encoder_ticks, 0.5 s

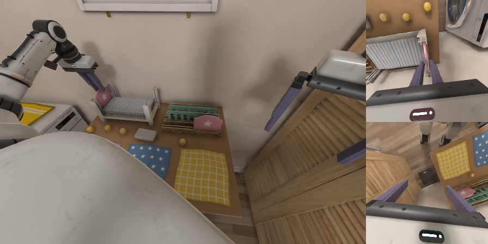R joints 113 21 -87 90 -68 101 -108, 431 -61 253, 0 0 -100, 0 100 0, 128. L joints 138 103 -110 75 72 -98 2, 310 736 148, 22 13 -97, -53 85 -1, 20. Torso joints 393. Base. Head 38 45. Camera 134 50 476, 55 43 -71, 62 -79 0
3335,2288,1060,3072,1277,3196,815,128,3622,3222,793,2904,2866,932,2075,20,393,0,0,2048,2483,2565

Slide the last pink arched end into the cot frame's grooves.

3336,2288,1060,3072,1278,3196,815,128,3652,3194,841,2938,2888,844,2026,20,393,0,0,2048,2483,2565
